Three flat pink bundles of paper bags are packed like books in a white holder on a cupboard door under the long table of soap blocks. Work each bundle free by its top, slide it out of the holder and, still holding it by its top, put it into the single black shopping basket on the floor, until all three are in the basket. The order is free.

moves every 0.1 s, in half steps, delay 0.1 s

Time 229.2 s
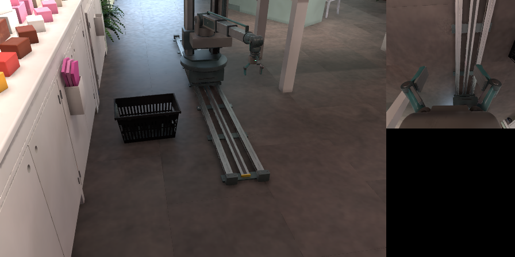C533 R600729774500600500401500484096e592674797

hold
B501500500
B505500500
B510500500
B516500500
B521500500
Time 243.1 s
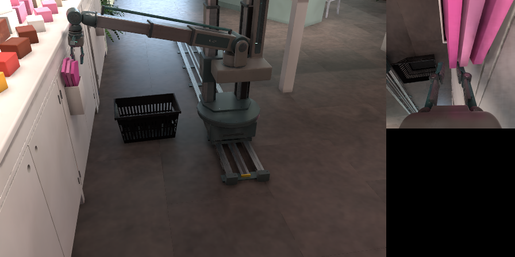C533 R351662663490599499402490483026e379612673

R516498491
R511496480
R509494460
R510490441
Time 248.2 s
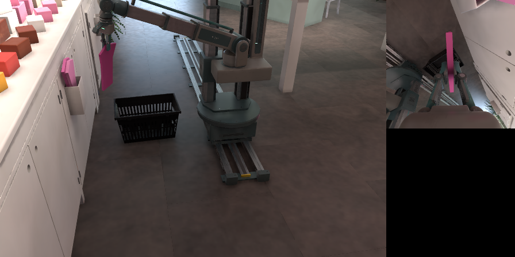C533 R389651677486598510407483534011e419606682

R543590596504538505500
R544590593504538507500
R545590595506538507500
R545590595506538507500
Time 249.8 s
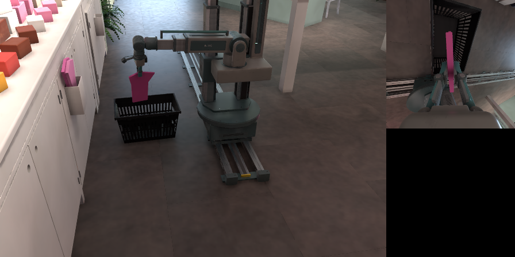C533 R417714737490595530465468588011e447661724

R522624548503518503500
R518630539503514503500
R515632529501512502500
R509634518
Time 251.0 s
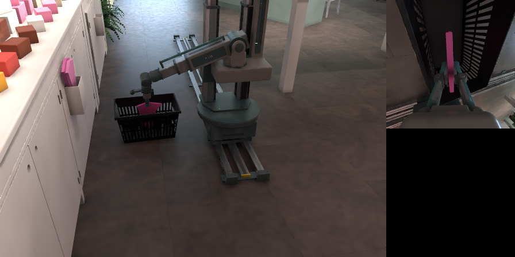C533 R422773748493594534481466592011e449711732

hold
hold
R500518500
R500538500
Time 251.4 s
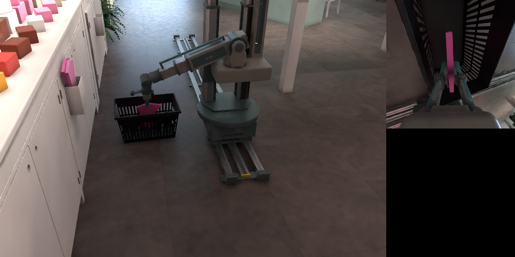C533 R422774748493594533481466592011e449712732

R500554500
R500558500
R500548500
R502538499500500500515
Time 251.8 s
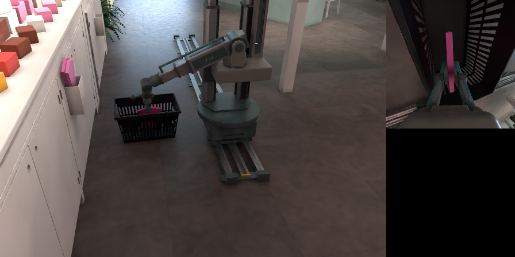C533 R422784748493594533481466592011e448720732

hold
R500510500
hold
hold
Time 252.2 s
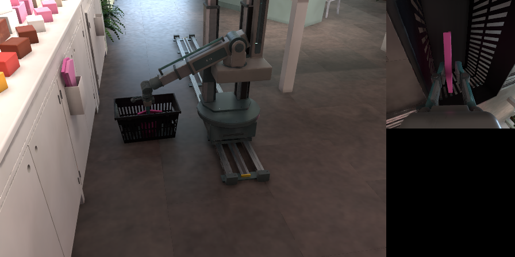C533 R422786748493594534481466592026e448722732

R500500500
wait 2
R502480493
R504460486
R505438480
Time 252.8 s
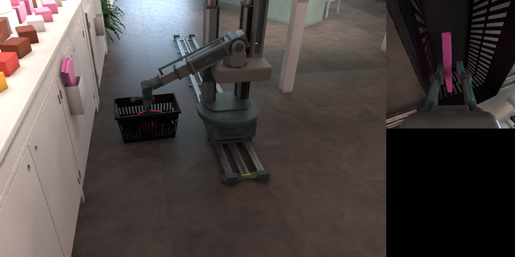C533 R422784747493594534480466592026e449720731

R504422478500498500500
R497404474500494500500
R491390469500490500500
R478382454500482500500
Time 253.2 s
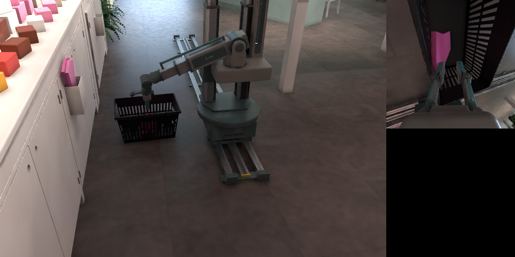C533 R422768743492594533478466591026e450707728

R467382439499476498500
R460386426499470498500
R455392417499466498514
R451396412498464499500
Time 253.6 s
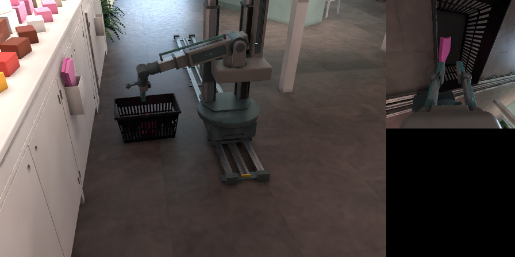C533 R417751733489594532466466588026e448694722

R450398408498462499500
R448398409498462499500
R448396409499462498500
R448396409499462498500
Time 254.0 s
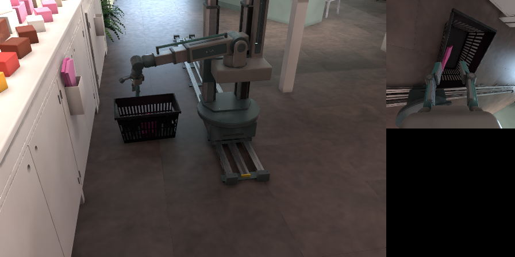C533 R408731717483595527445468577040e441676709

R450398408499462498500
R450398408498460499500
R450398408498462499500
R450398408498462499500
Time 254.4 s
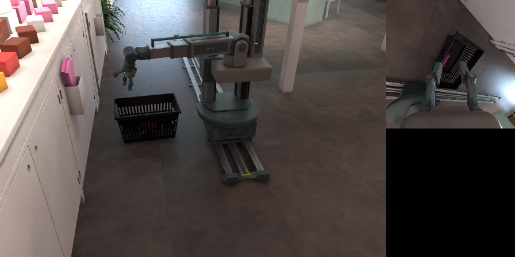C533 R399714701478595522429469563040e435661698

R450398408499462498500
R450398408499462498500
R450398408499462498500
R450398408498462499500
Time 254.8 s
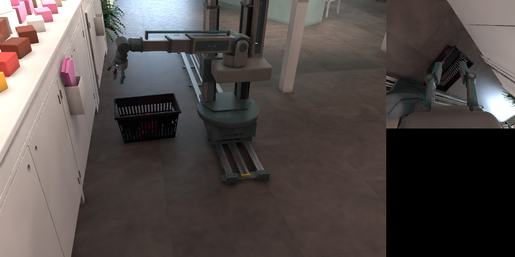C533 R390696686475595516416470546040e427645687

R452400408498462499500
R453398410498462499500
R453398410499462498500
R452398408499462498500
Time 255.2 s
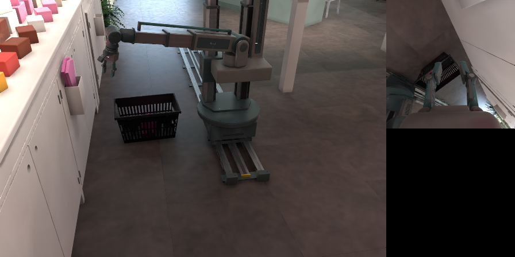C533 R382679670473596510408472526040e419630676

R450398408499462498500
R450398408497462497500
R450398408497462497500
R451398410498464499500
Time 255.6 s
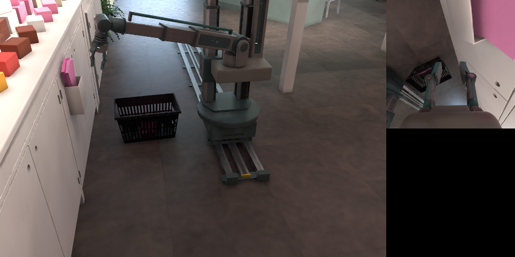C533 R374662655473596503404473505040e410614665

R447404411498464499500
R435422421498470499500
R426446432499474498500
R428474452500484500500
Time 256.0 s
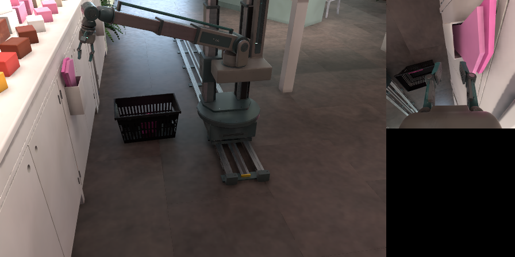C533 R363648641475597497404474488040e398601655

R441492469
R463502486
hold
hold
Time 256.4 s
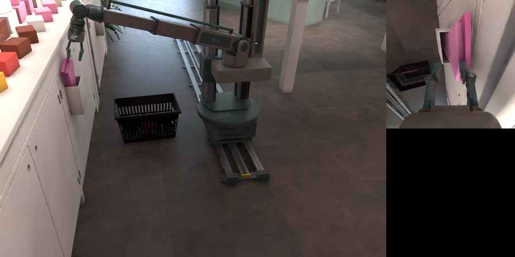C533 R355647637475597496405474484040e390600651

hold
hold
R502510499
R502518499
R502522499
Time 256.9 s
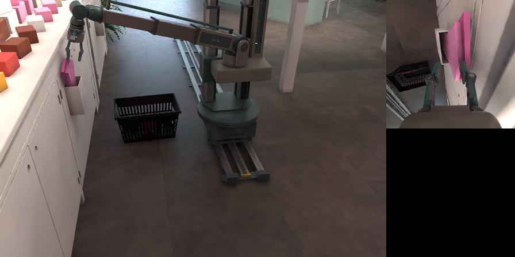C533 R355648637474597496405474484040e391601651

R502520499
R504514501
R509508502
R518506503
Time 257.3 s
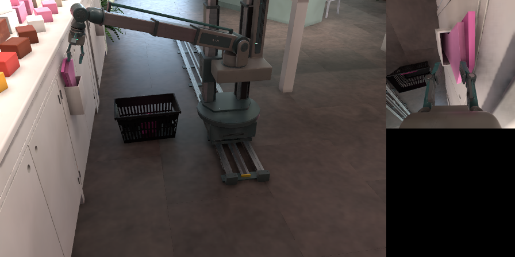C533 R356650638474596496405474484041e391603651

R524504505
R531504506
R528500504
R513490502
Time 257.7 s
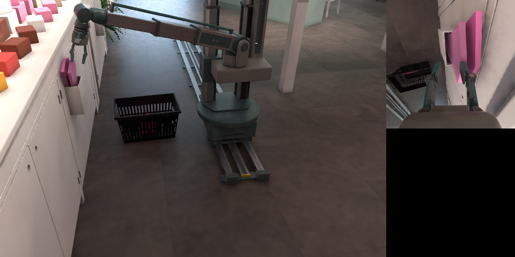C533 R360651638474596496405474484040e396603652

R496480499
R489480499
R491488498
hold
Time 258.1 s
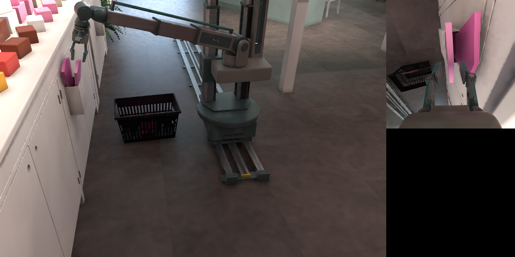C533 R360648638474597496405474484040e395601652

hold
hold
R496518499500500494488
R489536499500500487500
R487546498502500485500
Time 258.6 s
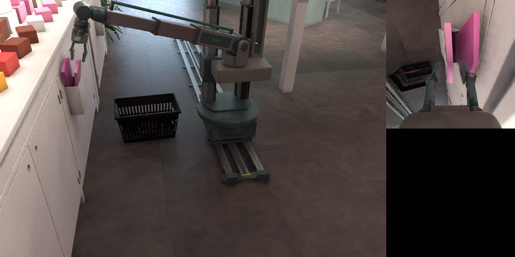C533 R359650638477597496404477484039e393603652

R489544497502500485500
R493528498
hold
hold
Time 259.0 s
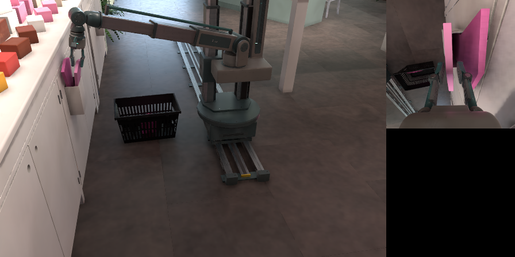C533 R357656638484599497403483484028e388607651

R500502500502500499481
hold
R500500500
hold
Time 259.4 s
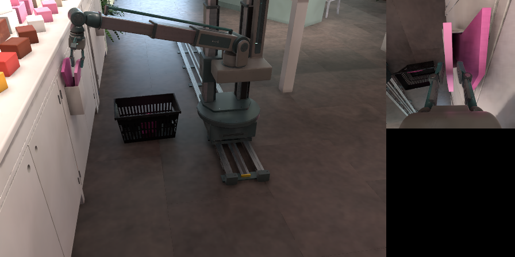C533 R357656638484599498403484484026e388607651

hold
hold
R500496500
R502480501
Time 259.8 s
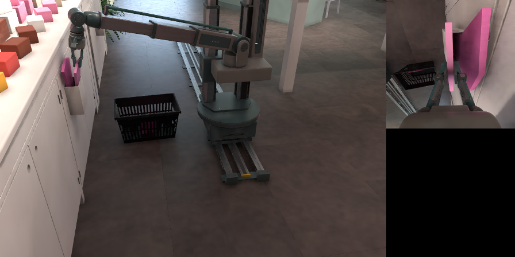C533 R357656638484599498403484484011e388607651

R506458500500500500497
R511426503
R517400501
R520378505
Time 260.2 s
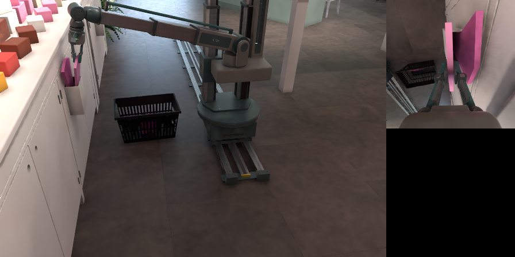C533 R359646638484599498403484484011e389597651

R522368504
R522366504
R521374502
R518394503
